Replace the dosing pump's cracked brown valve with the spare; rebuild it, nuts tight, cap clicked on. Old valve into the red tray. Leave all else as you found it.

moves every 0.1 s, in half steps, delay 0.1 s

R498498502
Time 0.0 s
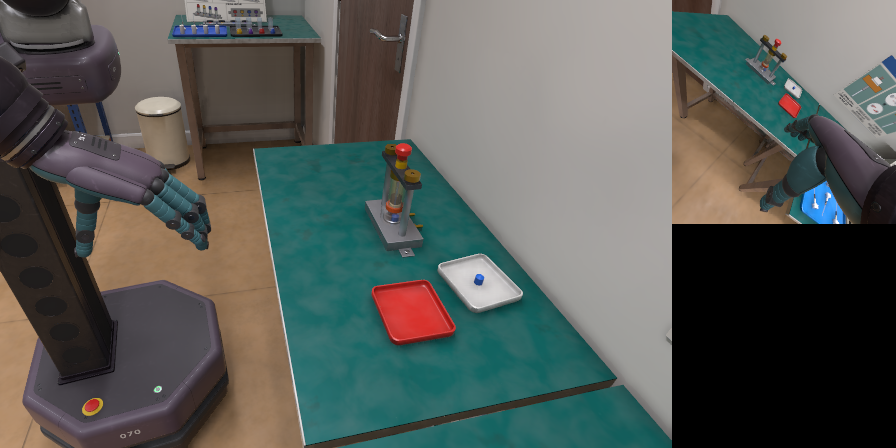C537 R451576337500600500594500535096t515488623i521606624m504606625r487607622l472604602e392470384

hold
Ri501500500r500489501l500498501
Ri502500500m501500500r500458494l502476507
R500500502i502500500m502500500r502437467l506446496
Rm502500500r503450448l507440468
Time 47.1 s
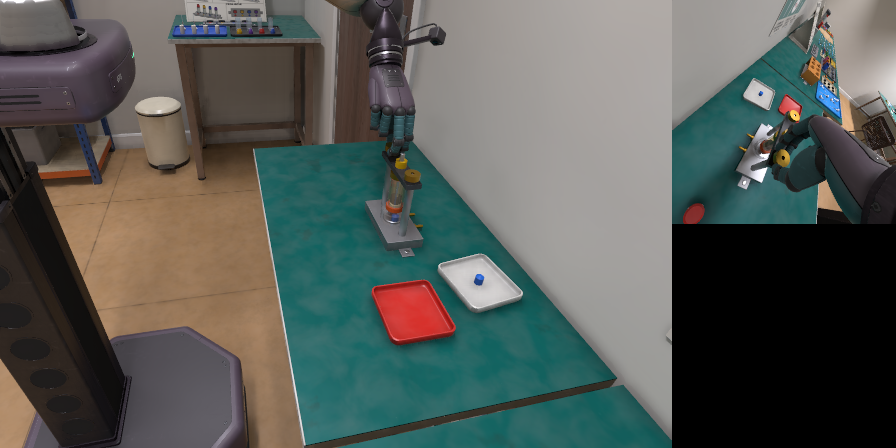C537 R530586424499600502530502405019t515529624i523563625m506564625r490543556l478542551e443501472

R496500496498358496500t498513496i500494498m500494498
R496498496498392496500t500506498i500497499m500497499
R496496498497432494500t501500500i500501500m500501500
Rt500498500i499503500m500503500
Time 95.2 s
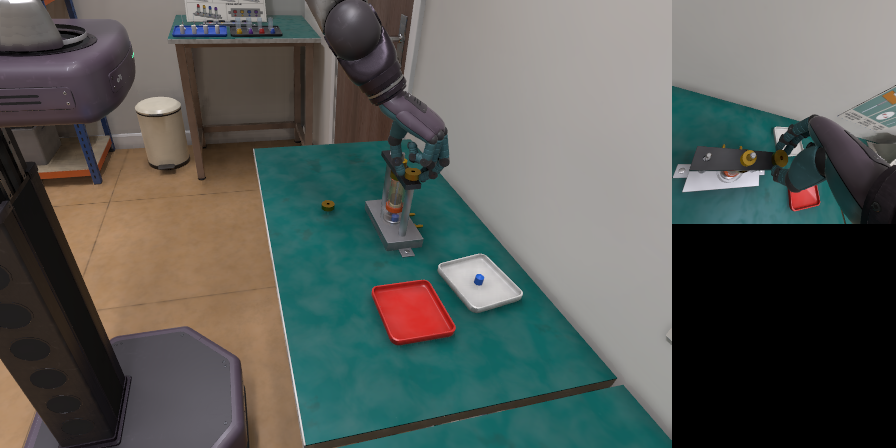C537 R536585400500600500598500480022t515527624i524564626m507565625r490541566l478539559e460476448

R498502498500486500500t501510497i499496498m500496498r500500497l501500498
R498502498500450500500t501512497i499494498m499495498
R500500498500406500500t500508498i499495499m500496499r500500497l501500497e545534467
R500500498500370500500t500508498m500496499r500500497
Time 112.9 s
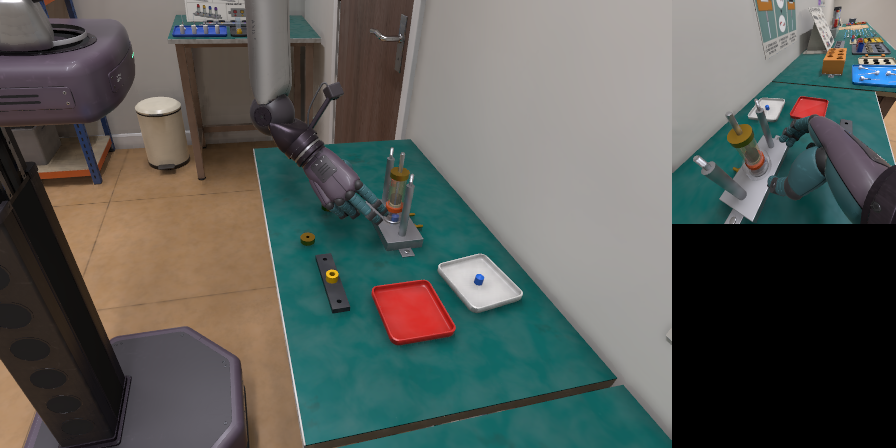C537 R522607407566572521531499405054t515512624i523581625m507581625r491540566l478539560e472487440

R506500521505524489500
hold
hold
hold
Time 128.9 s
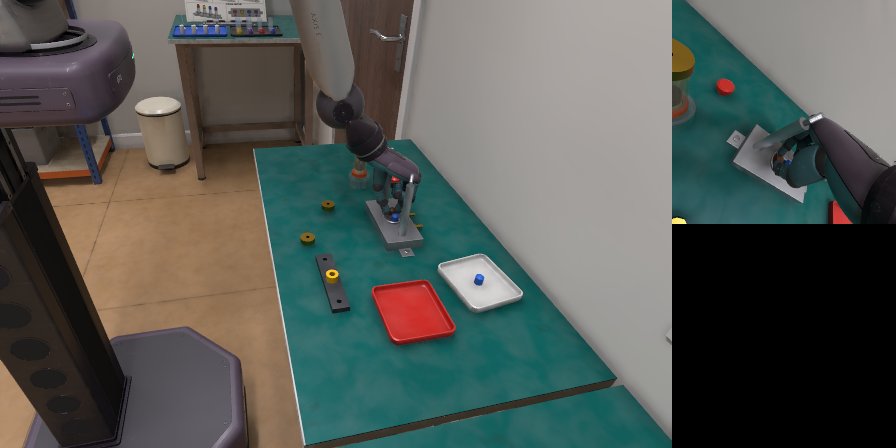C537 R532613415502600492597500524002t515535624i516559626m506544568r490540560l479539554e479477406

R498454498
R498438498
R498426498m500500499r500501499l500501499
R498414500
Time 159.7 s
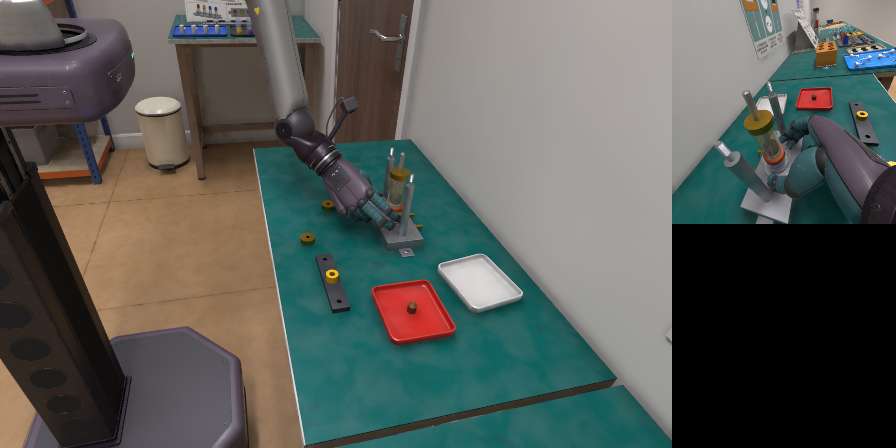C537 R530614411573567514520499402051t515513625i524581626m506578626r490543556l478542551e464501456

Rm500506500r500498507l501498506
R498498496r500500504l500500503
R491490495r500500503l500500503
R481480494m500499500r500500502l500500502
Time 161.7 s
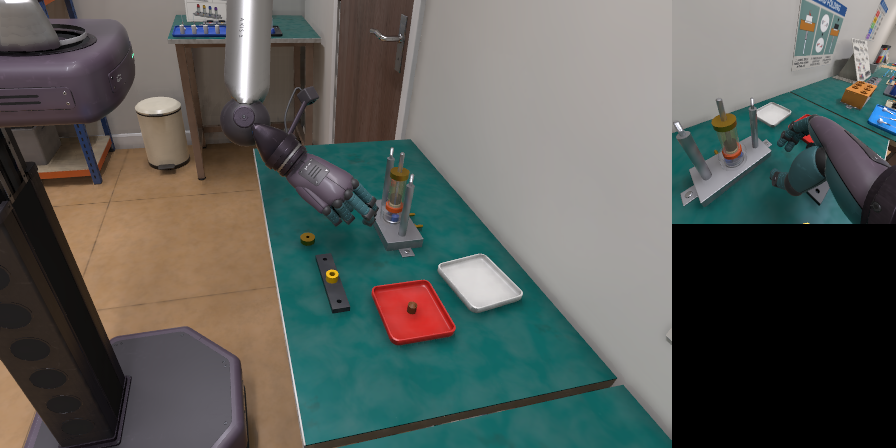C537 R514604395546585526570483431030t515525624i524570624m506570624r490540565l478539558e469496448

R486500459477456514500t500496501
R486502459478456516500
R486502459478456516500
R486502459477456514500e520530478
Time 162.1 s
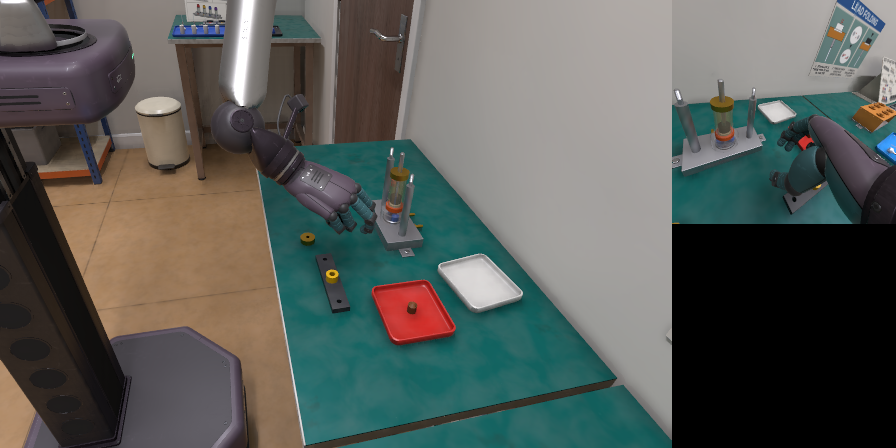C537 R511605389535590525584482449037t515521624i524573626m506573625r490540566l478539560e472499445

R484502459477456514500e516534484
R484504459477456514500e516536482
R486504461479456514500e516536482
R486506461479456514500
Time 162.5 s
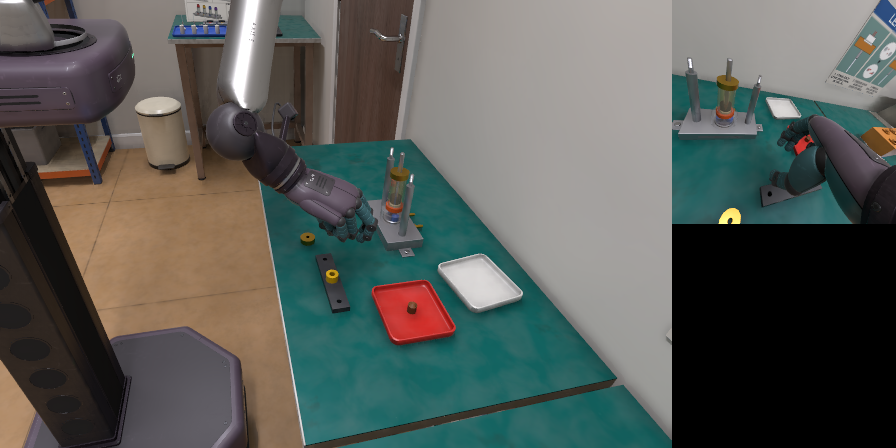C537 R508606382520596519596485476037t515521625i524573626m506573625r490540566l478539560e476505441

R486508461477456514500
R484510463477456514500
R486512465477456514500
R487516467479458514500e507546491
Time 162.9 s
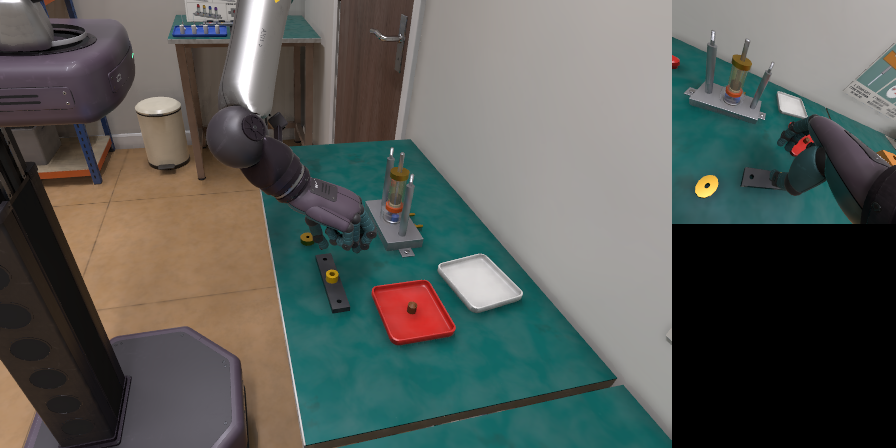C537 R506607377510599512599490498037t515521625i524573626m506573625r490540566l478539560e477509439

R489526473481464514500
R492534481485470512500
R495528490
hold
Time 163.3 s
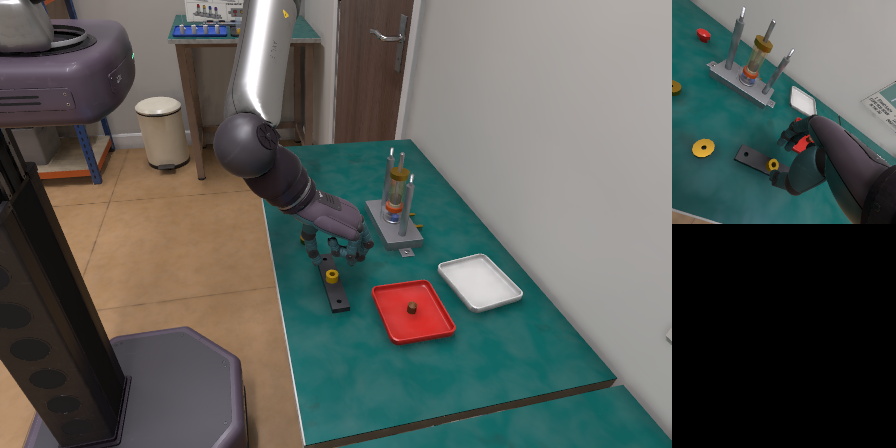C537 R504611372501600502598498519037t515521625i524573626m506573625r490540566l478539560e478516437

R498506498498496500500
hold
hold
hold
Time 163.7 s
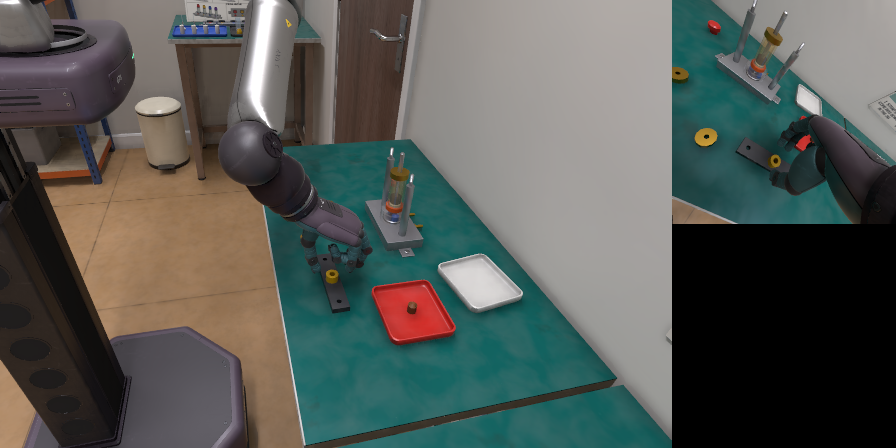C537 R504613371500600500597500524037t515521625i524573626m506573625r490540566l478539560e478518437

R498508498
R498520498
R498530496500498500500
R498536496t500506500i500494500m500495500
R498534496
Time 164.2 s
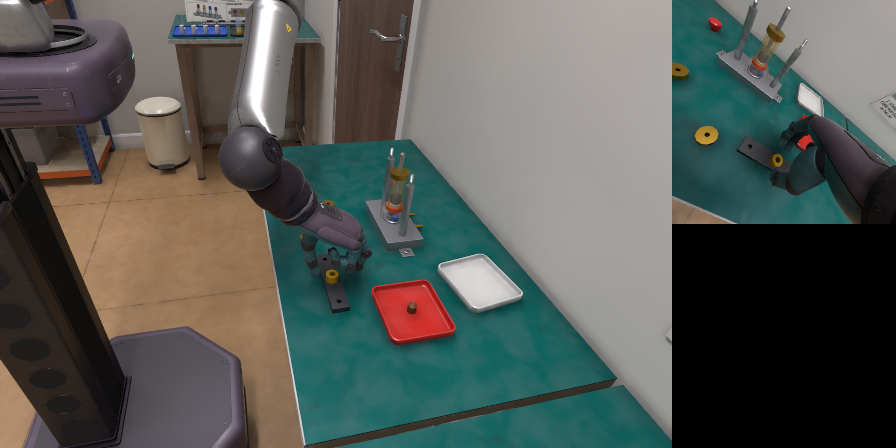C537 R504616371500600500597500524036t515521625i524573626m506573625r490540566l478539560e479521436

R498530498t500506500i500494500m500495500e499528494
Rt500505500i500494500m500495500e498518500
R498510500t500505500i500499500m500495500
R498504500t500504499i499497499m500498499
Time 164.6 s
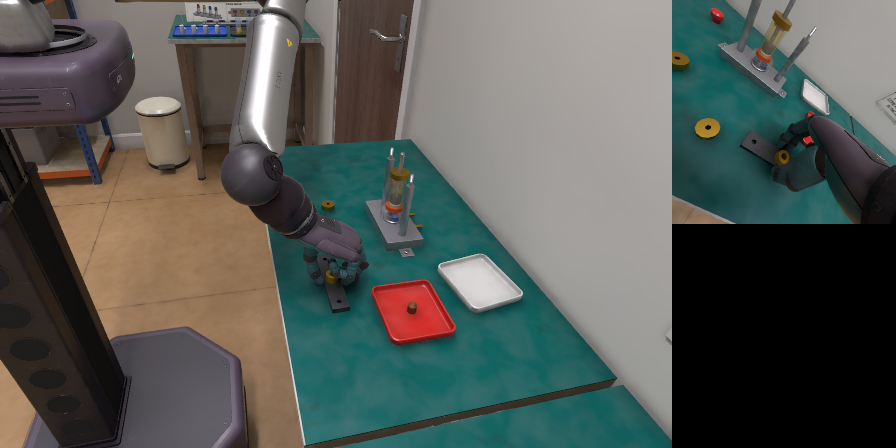C537 R504620371500600500597500525025t515527625i524567626m506567626r490540566l478539560e479524435

Rt501511497i499494498m500496498r500500498l501501498
Rt502516495i499491497m500493497r500500497
Rt502516495r500500497l501501497
Rt502517495i499491498m499492497r500500497
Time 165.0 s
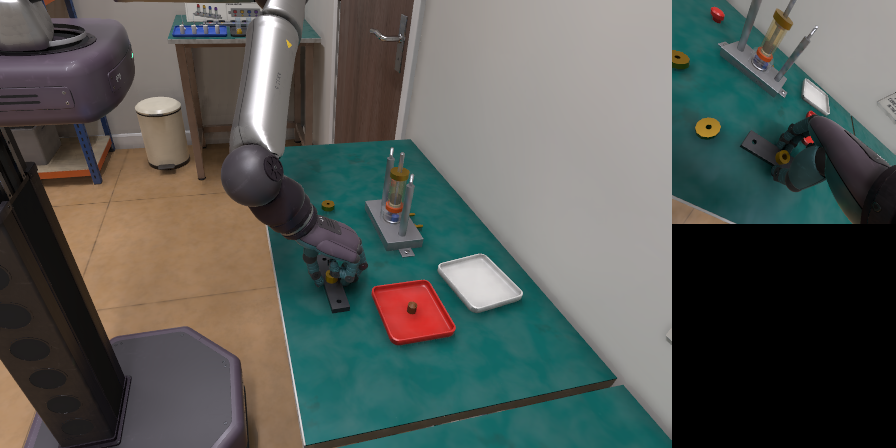C537 R504620371500600500597500525023t515528624i524566625m507566625r490540564l479540558e479524436

Rr500500497l500500498
R498494500r500500497l500500498
R498486500
R498474500m500493498r500501497l500501498
R500464498
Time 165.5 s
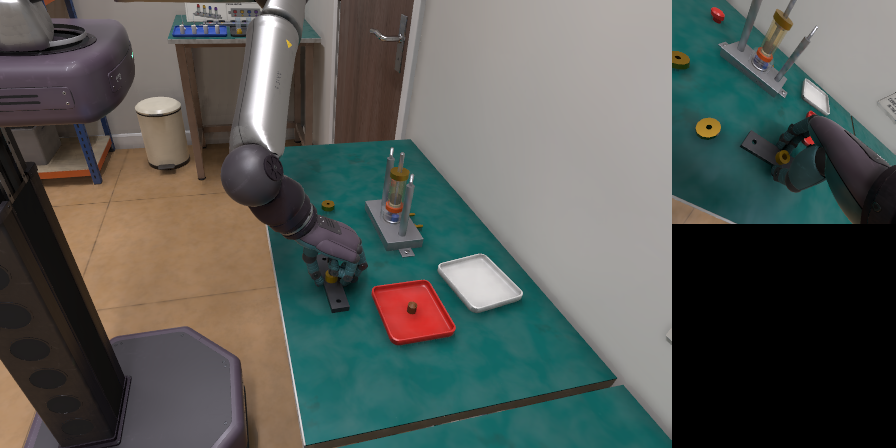C537 R504619371500600500597500525023t515528624i524566626m506566625r490540560l479540555e479523436

R500470498r500501497l500501498
R498480498
Rr500501498l500501498
hold
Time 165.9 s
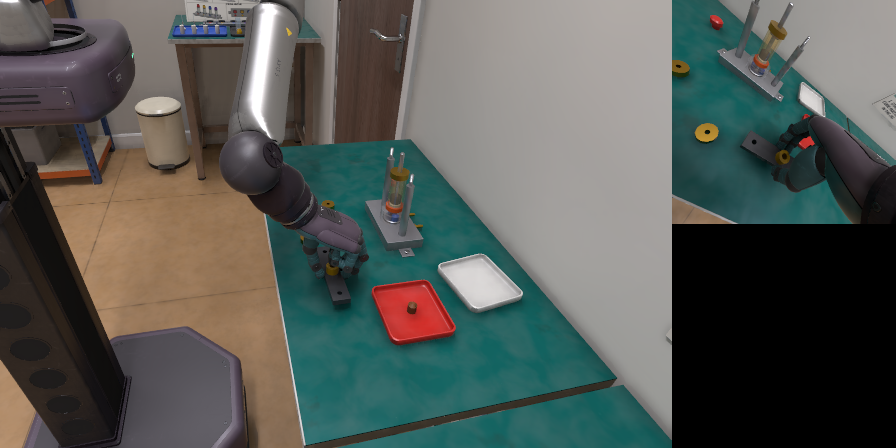C537 R504615371500600500597500525023t515528624i524566626m506566625r490541557l478541552e479520436

hold
Rr499502499
R500496500
R507484507
R514468519e489474525
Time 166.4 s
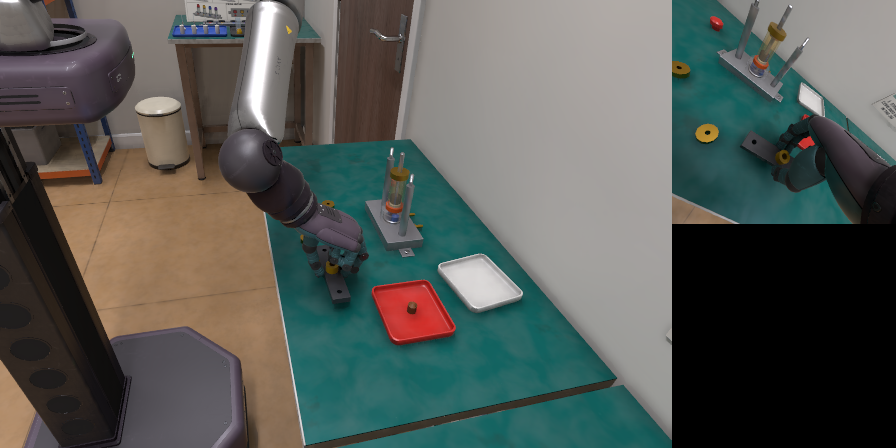C537 R504615371500600500597500525023t515528624i524566626m506566625r490543556l478542551e479520436

R523448532
R529432543
R536420553e465432552
R538414556e459424554
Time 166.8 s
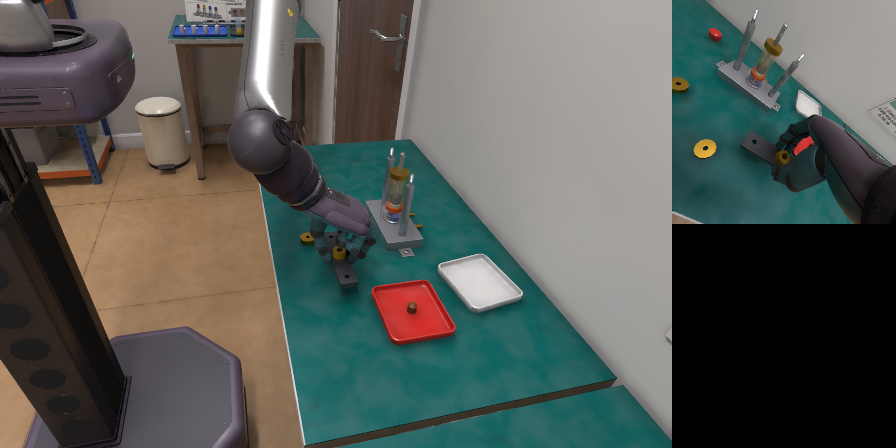C537 R508607376500600500597500525023t515528624i524566626m506566625r489543556l478542551e475511443

R540412560e455426551
R542410560502502498500e451424551
R543412562
R545412564
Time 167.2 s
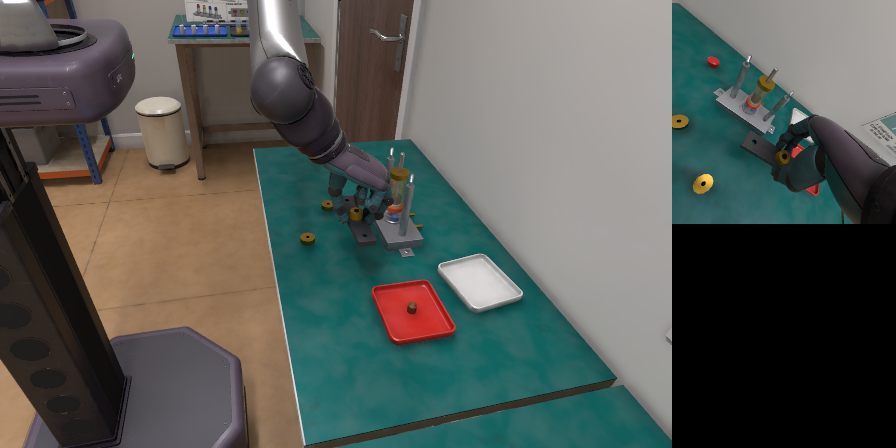C537 R513595384500600500597500524023t515528624i524566626m506566625r489543556l478542551e470502449

R545414564
R547416565e445440536
R547420567
R549424569500500498500
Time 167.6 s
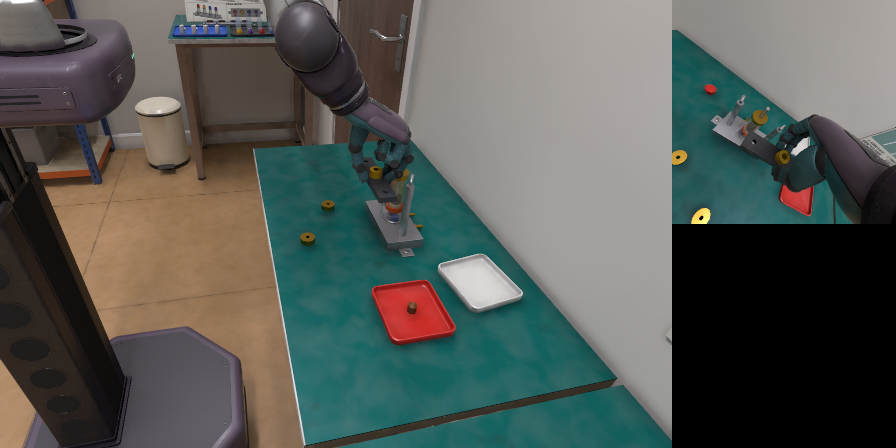C537 R522581396500600501597499524023t515528624i524566626m506566625r489543556l478542551e460489456

R552438573
R552456571502502498500
R542490558e478504520
R531518543
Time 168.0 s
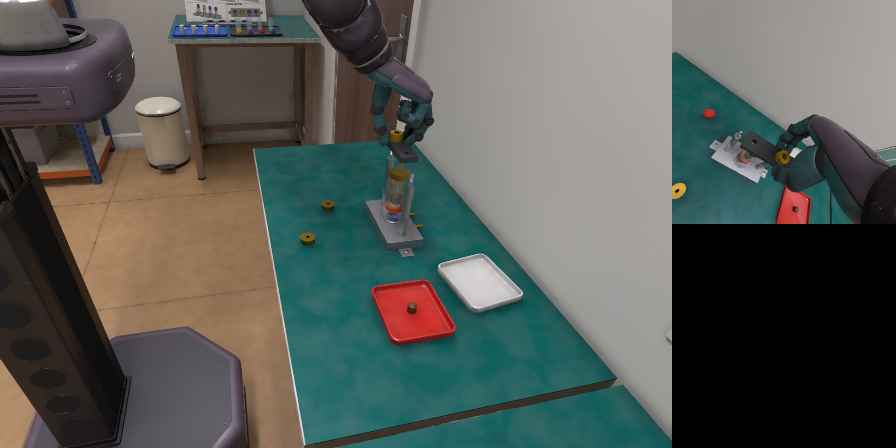C537 R530572407501600501597499523023t515528624i524566626m506566625r489543556l478542551e453484460

R517538524
R507542511
R502530504
R500516498
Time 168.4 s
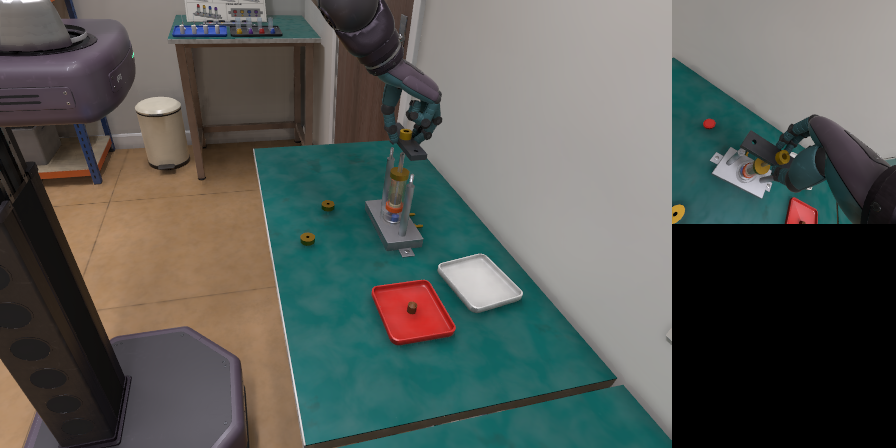C537 R533577412501600501597499523023t515528624i524566626m506566625r489543556l478542551e454489461

hold
hold
hold
hold
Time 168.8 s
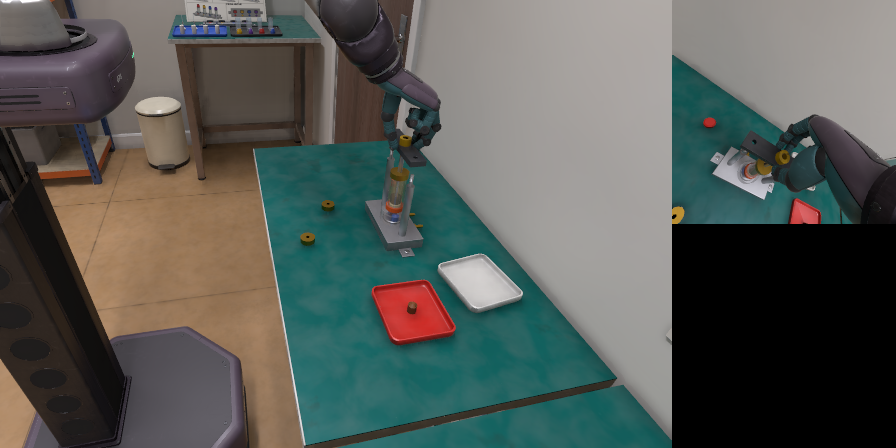C537 R533578412501600501597498523023t515528624i524566626m506566625r489543556l478542551e454489461

hold
hold
R498498496
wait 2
R498502496
R498506496
R498512496
R498516498
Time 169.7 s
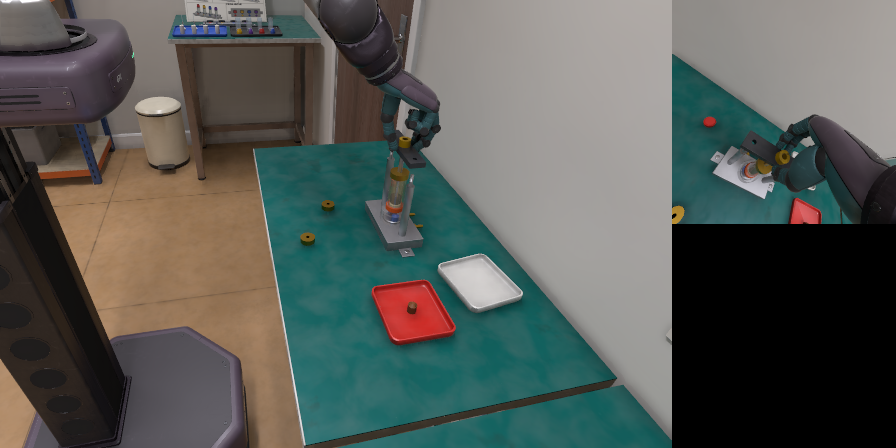C537 R533579412501600501597498523023t515528624i524566626m506566625r489543556l478542551e455490461

R498518498
R498518498
R498516496
R500514496
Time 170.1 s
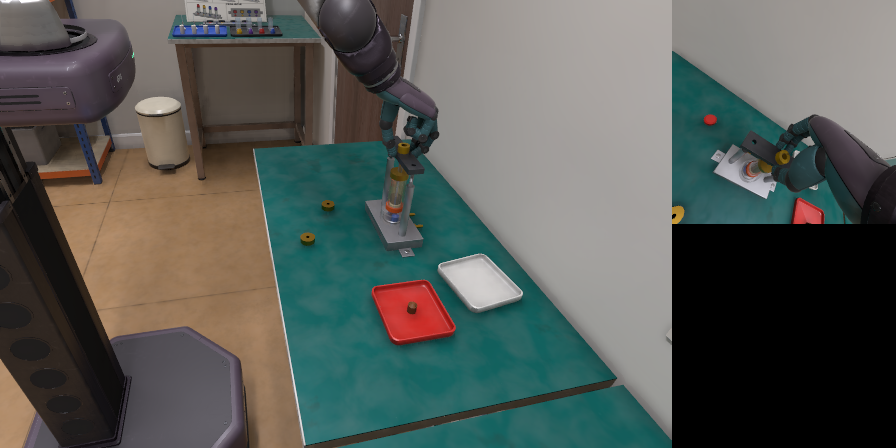C537 R533582412501600501597498523023t515528624i524566626m506566625r489543556l478542551e455492461

R500512498
R500512498e502516504
hold
hold
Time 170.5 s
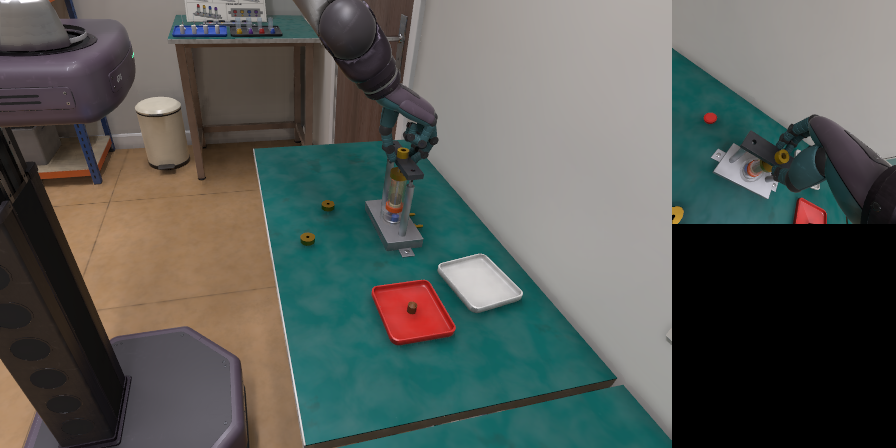C537 R533585412501600501597498523023t515528624i524566626m506566625r489543556l478542551e456494461

hold
hold
R498508498
R498518498
R498524498
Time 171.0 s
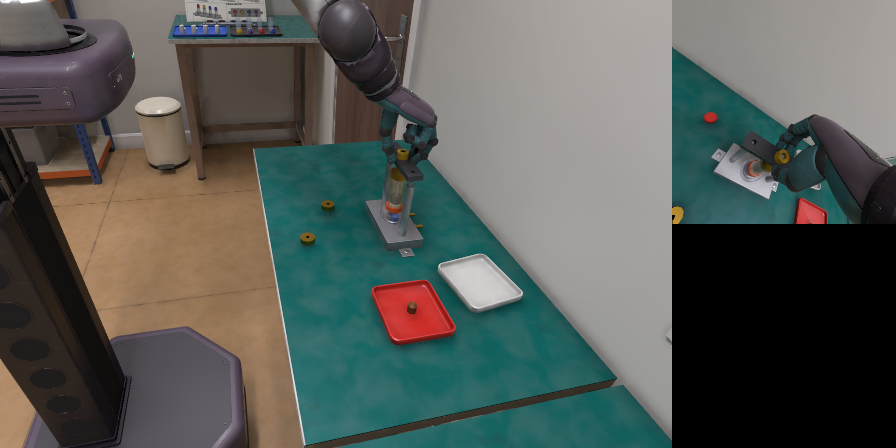C537 R533585412501600501597498523023t515528624i524566626m506566625r489543556l478542551e456495461

R498522496
R498516496
hold
hold
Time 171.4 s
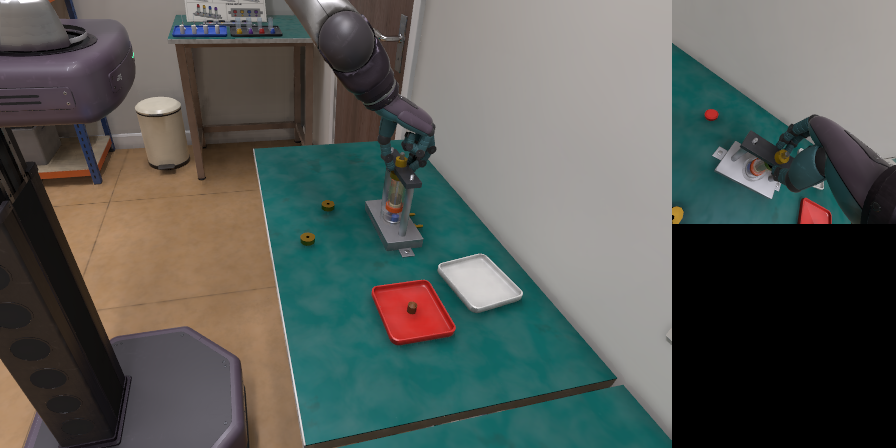C537 R533589412501600501597498523023t515528624i524566626m506566625r489543556l478542551e457497461

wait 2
Rt501508499i499495499m500496499
Rt500499500i500499500m500499500
R500498498t500498500i500502500m500502500
Rt500496500i500504500m500504500
Rt500494500i500507500m500507500r500499502l500499501
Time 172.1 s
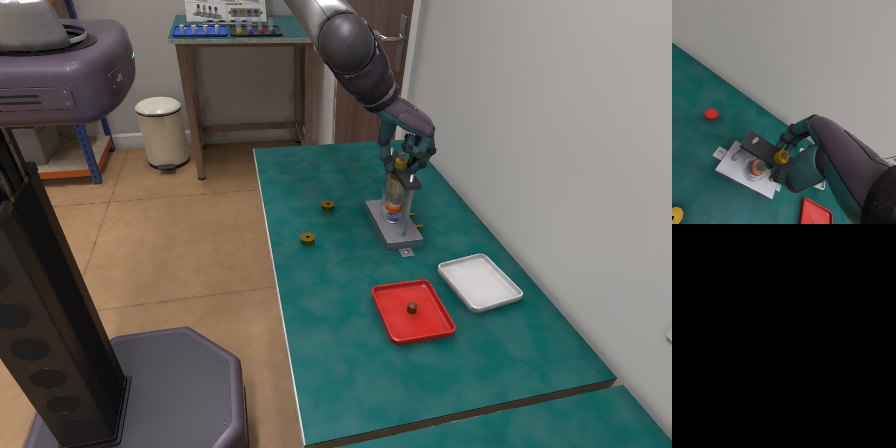C537 R533589412501600501597498523028t515525625i524568626m506568626r489543556l478542551e457497461

Rm500505500r501496504l501498505
Rt500497500i500503500r500499505l500499503
Rr500499503l501498505
R498486498r500501504l501499504
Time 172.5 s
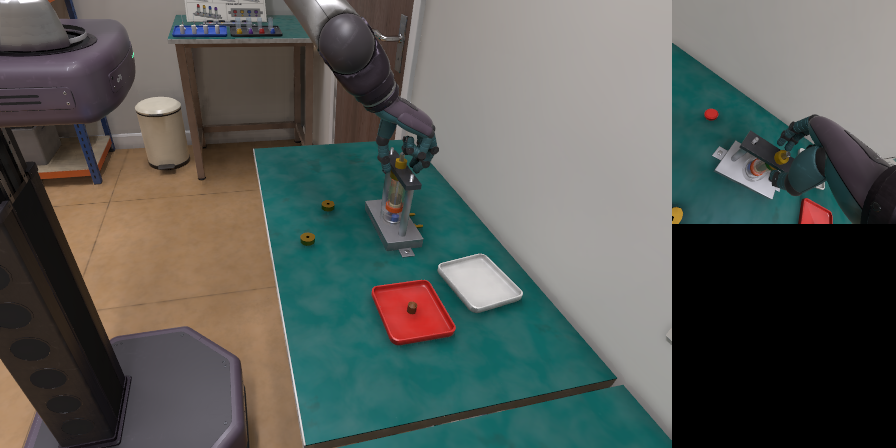C537 R533589412501600501597498523038t515520625i524573626m506573626r490541560l478540555e457497461

R498464498l501499503
R491438495t500501500i500499500m500499500r500501503l500500502e482460502
R479418490r500500502e474448503
R454426481e468446505
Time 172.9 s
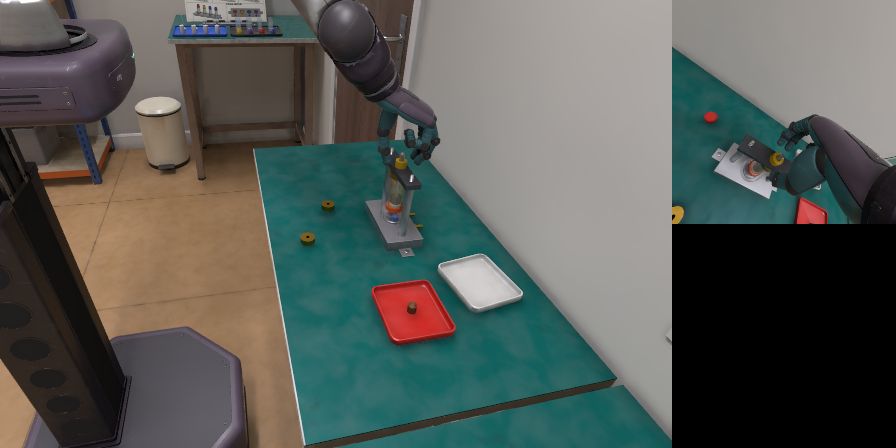C537 R532583411501600501597498523037t515521625i524573626m506573626r490541564l478539559e456493461

R422454470r500499501e471460507
R400498462500500502500r500499501e481486510
R389536457e495514511
R387564457498498502500e509538509
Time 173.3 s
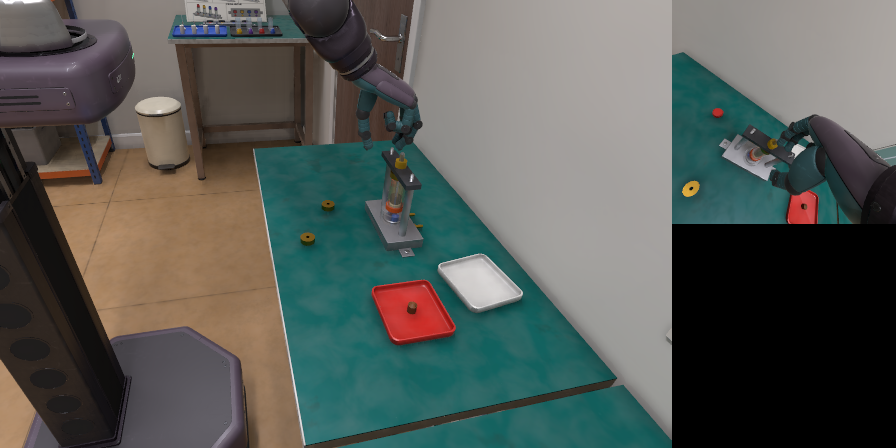C537 R519578407501600501597498523036t515521625i524573626m506572626r490540566l478539559e451487463

R393582459e519558508
R400594462e528572501
R406604464e534590496
R416610467e535602492
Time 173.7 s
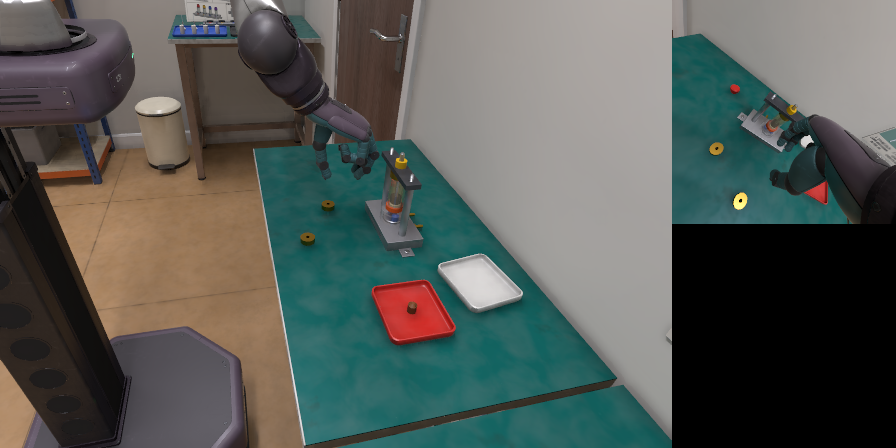C537 R503592401501600500597499524036t515521625i524573626m506572626r490540566l478539559e455498463

R429614471500500502500e531606493
R445608478e527598489
R464596486
R481572490
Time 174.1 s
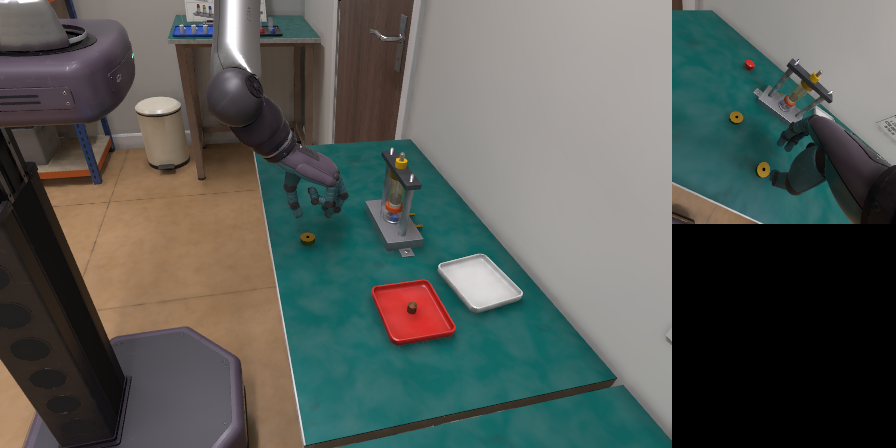C537 R494607398500600500597500524036t515521625i524572626m506572626r490540566l478539559e459510462

R491544495
hold
R498506498
hold
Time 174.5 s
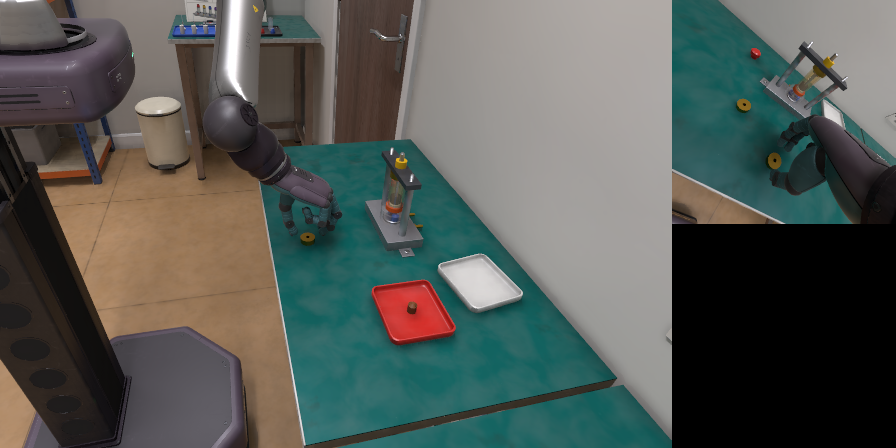C537 R493615397500600500597500524036t515521625i524572626m506572626r490540566l478539559e461517461

hold
R498510498
R498520498
R498528498e498528500
R498528496t500505500i500493500m500494500e500526500
R498522498
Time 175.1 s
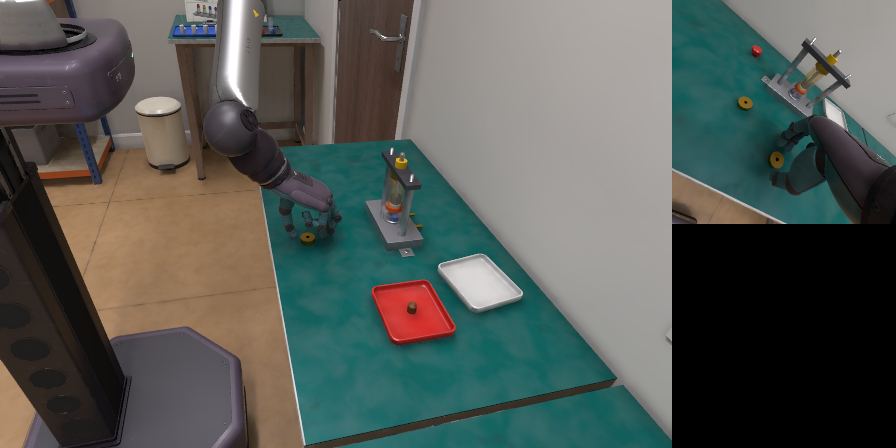C537 R493618397500600500597500524036t515521625i524572626m506572626r490540566l478539559e461521460

Rt500505500i500493500m500494500
Rt500505500i500493500m500494500
Rt500505500i500493500m500494500
Rt500500499i499497499m500497499
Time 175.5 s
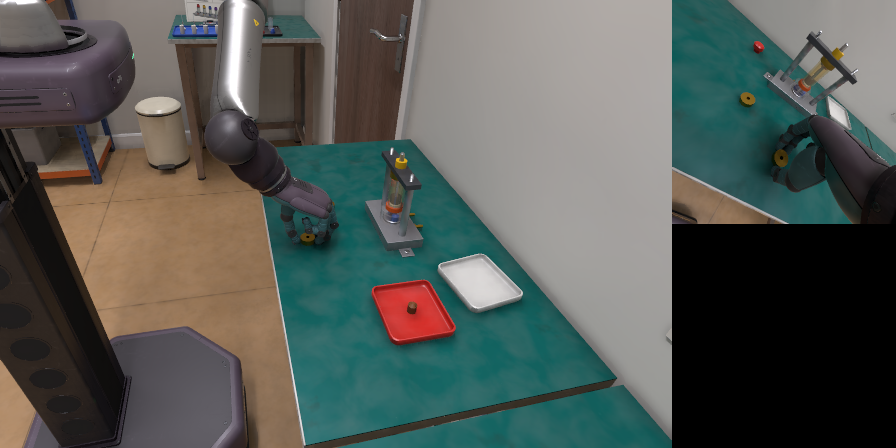C537 R493620397500600500597500524022t515527625i524563626m506564626r490540566l478539559e461522460

Rt501507498i499495498m500497498
Rt501514496i498493497m500495497r500500497l501500498
Rt502520494i499491497m500493497
R500494498r500500497l501501497
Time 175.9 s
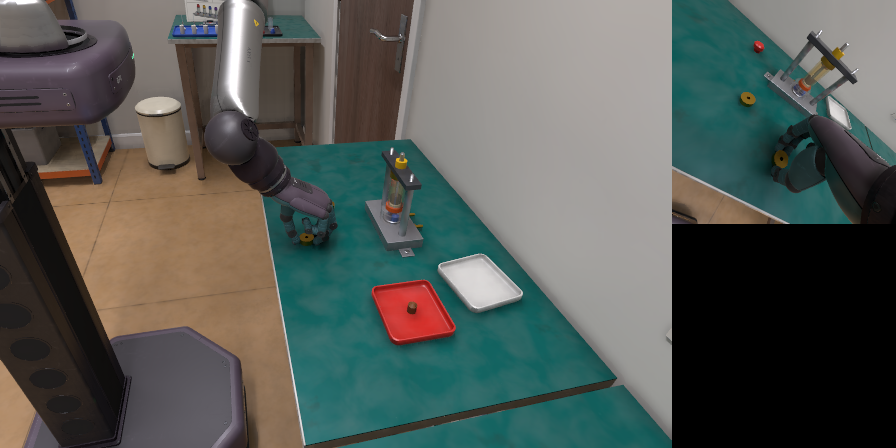C537 R492620397500600500597500524019t515528624i524562626m506563625r490540564l479539558e461522460

R500488498t502518495r500500497
R500480498i498491497l501500498
R498474498m499492497r500500497l500500498
R498478498
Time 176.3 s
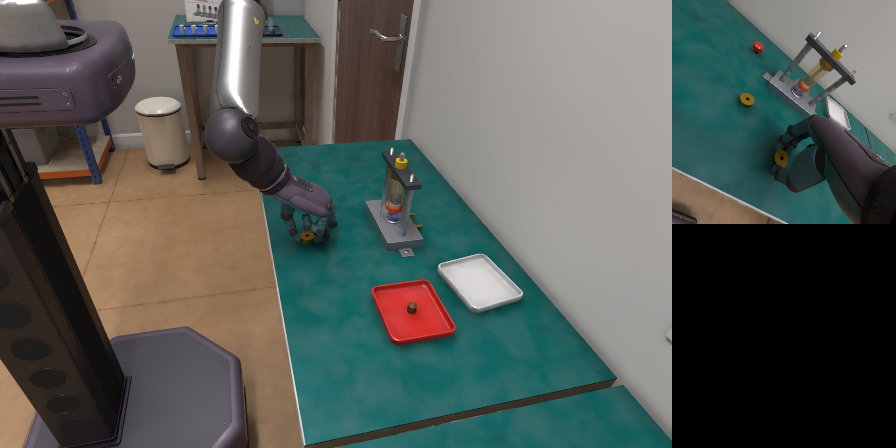C537 R493619397500600500597500524019t514529624i525562626m507563625r490540561l479540555e461521460

Rt503517495r500501497l500500498
hold
Rr500501498l500501498
hold
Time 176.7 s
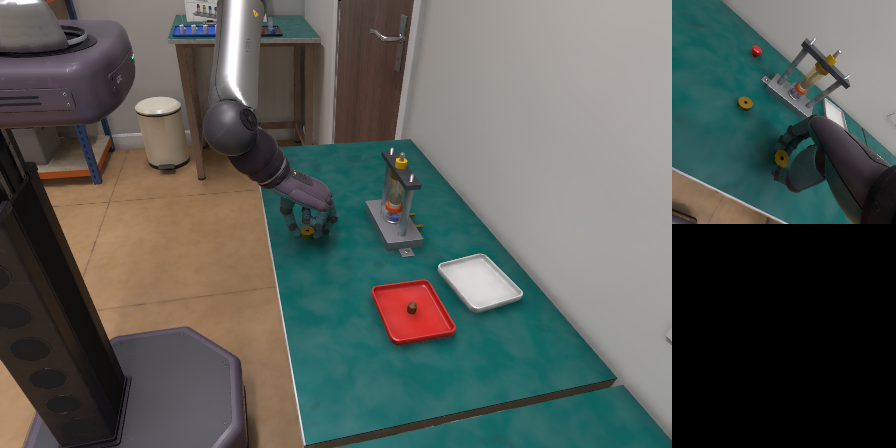C537 R492616397500600500597500524019t515529624i524562626m506563625r490541558l479540553e461519461

hold
R506482497500456500500m500493497r499501499l500501499e511528489
R512464499500410500500e525554469
R522452498500374500500e534574456
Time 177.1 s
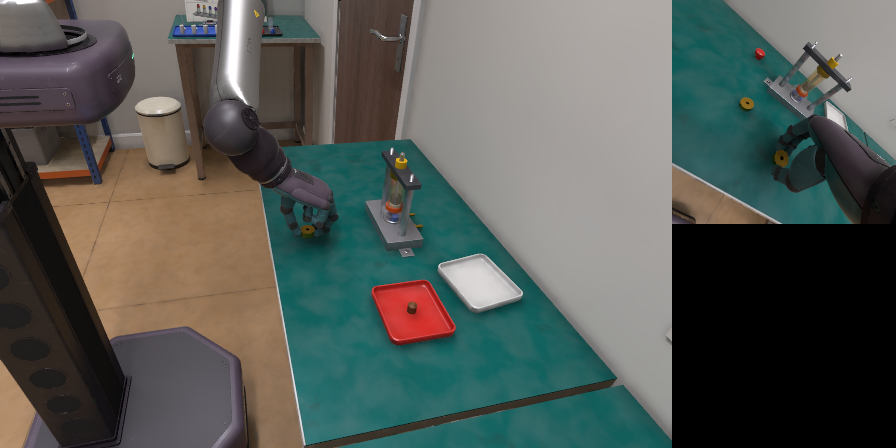C537 R493614397500600500592500540019t515529624i524562626m506563625r490542556l478542551e462522459

R524448500500356500500e544556443
R528448501500350502500e559504430
R530450501502348502500e568446423
R536450498502348502500e568402421
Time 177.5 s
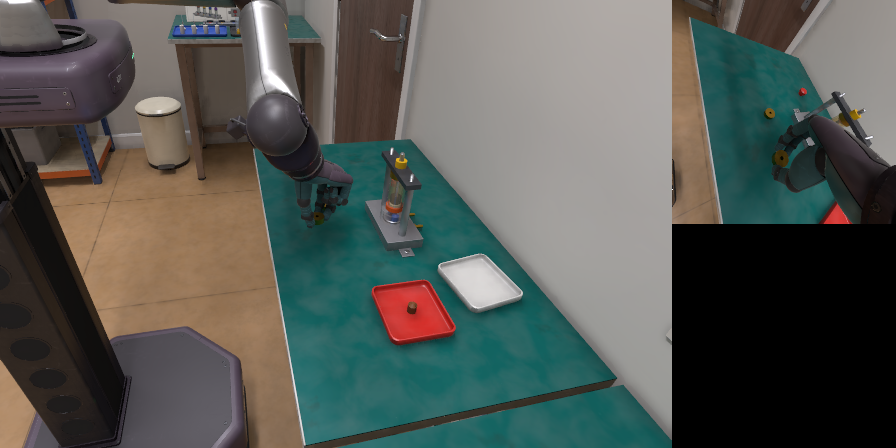C537 R498607398500600499537501593019t515528624i524562626m506563625r490542556l478542551e470525450

R538448496502348502500
R542448496502346500500
R544448497500346500500
R546452499500346500500
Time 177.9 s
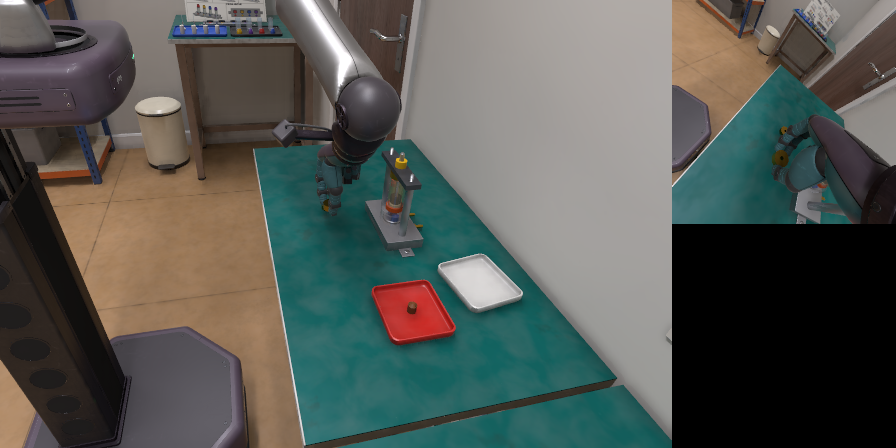C537 R504599398500600500457500590019t515528624i524562626m506563625r490542556l478542551e475517443

R546454501500348500500
R546456501500348502500
R547456503500348502500
R547458503498348502500
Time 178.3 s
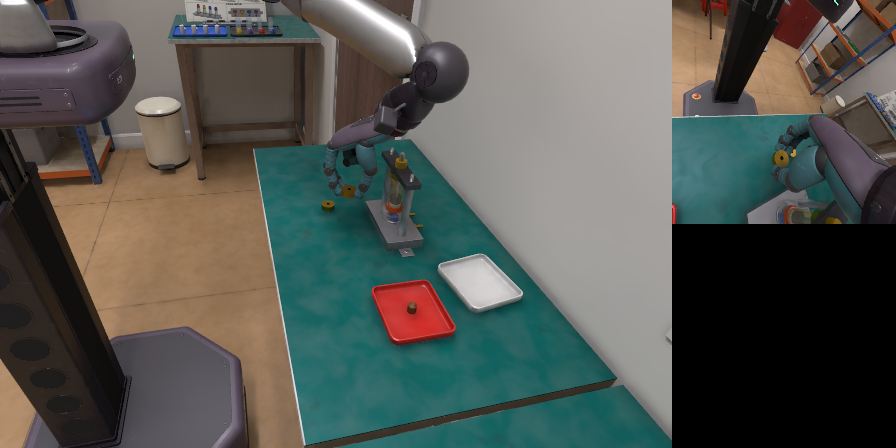C537 R512592398501600500404501529019t515528624i524562626m506563625r490542556l478542551e473520446

R547458503498348500500
R549460505500348500500
R549462505500348500500
R549462503498348500500
